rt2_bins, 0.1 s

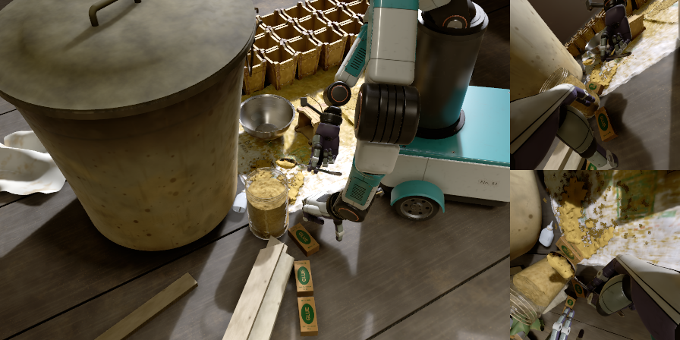R 292 164 124, 7 99 -9, 8 -10 -99, 0, tips 15 41 121, 24 53 121, 6 55 122, -8 29 64, -17 31 56. L 240 346 118, 0 0 -100, -76 65 0, 93, tips 15 10 122, 24 -103 119, 7 -105 122, -9 -31 78, -18 -32 70. Camera 183 1193 1204, 18 -67 -72, -98 -22 -4

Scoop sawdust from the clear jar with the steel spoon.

0 127 126 131 128 127 129 255 128 128 128 128 128 128 128 128 128 128 128 128 128 128 128 128 128 128 128 128 128 0 128 128 128 128 128 128 128 128 128 128 128 128 128 128 128
